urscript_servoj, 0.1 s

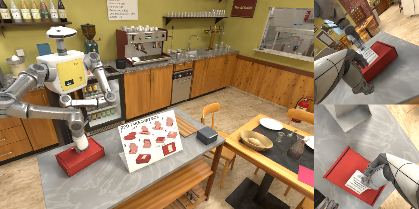R joints 65 67 -79 108 89 -76 62, 533 -305 936, -70 12 -71, 70 -11 -71, 0, tips 17 42 134, 25 54 135, 6 54 135, -11 52 132. L joints 51 -5 -89 109 3 -105 90, 378 -236 928, 13 -4 -99, -93 33 -14, 64, tips 12 -11 134, 25 -91 136, 6 -91 136, -12 -92 131. Torso joints 795. Base. Camera 1375 -784 1723, -45 75 -49, 85 53 3
servoj([1.1344, 1.1730, -1.3861, 1.8778, 1.5605, -1.3185, 1.0836]) # right
rq_move(255) # right
set_thumb([0.017, 0.042, 0.134]) # right
set_index([0.025, 0.054, 0.135]) # right
set_middle([0.006, 0.054, 0.135]) # right
set_ring([-0.011, 0.052, 0.132]) # right
servoj([0.8862, -0.0826, -1.5581, 1.8942, 0.0481, -1.8312, 1.5702]) # left
rq_move(98) # left
set_thumb([0.012, -0.011, 0.134]) # left
set_index([0.025, -0.091, 0.136]) # left
set_middle([0.006, -0.091, 0.136]) # left
set_ring([-0.012, -0.092, 0.131]) # left
set_torso([0.795])
set_base([0.000, 0.000, 0.0000])

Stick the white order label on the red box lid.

servoj([1.1164, 1.1421, -1.3970, 1.8284, 1.5394, -1.2983, 1.0641]) # right
set_thumb([0.011, 0.057, 0.128]) # right
set_index([0.023, 0.049, 0.133]) # right
set_middle([0.005, 0.047, 0.131]) # right
servoj([0.9936, -0.0922, -1.5848, 1.8003, 0.1438, -1.7378, 1.6582]) # left
rq_move(97) # left
set_thumb([0.012, -0.010, 0.134]) # left
set_base([0.000, 0.000, -0.0002])
